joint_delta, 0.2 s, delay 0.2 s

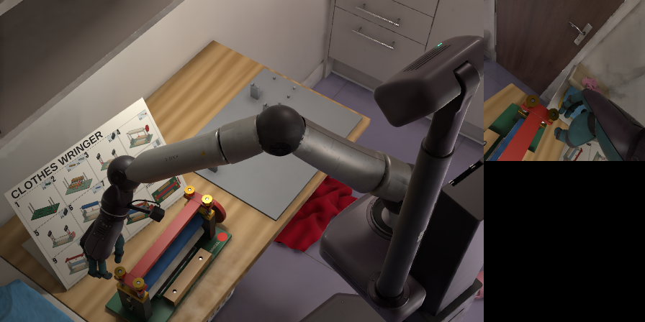R joints -53 54 -3 61 -137 -52 100, 385 575 176, 0 -1 -100, -32 95 -1, 26, tips 15 26 125, 24 67 125, 6 67 125, -10 40 66, -22 39 60. Torso joints 709. Base. Camera -411 837 1534, 49 -39 -78, -62 -78 0

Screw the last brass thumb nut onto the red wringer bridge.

R475479499540507528505501t500501500i500500500m500500500r500500500l500500500 B500500500
